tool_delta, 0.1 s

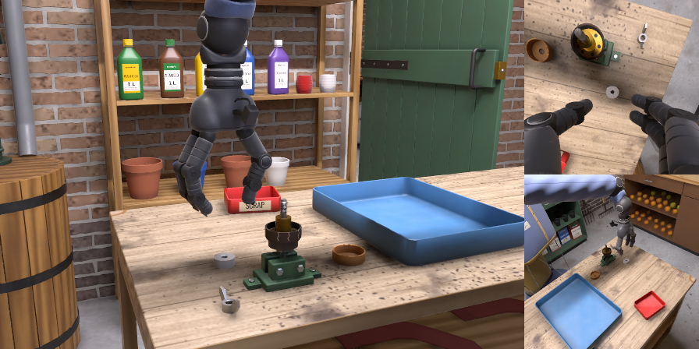R -60 233 802, -1 100 0, -85 -1 -52, 63, tips 0 -44 176, 15 42 178, -15 42 178. Camera 352, 0 24 97, 100 0 0

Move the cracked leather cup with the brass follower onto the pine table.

R522490456500500500501t500499500i500501500m500501500
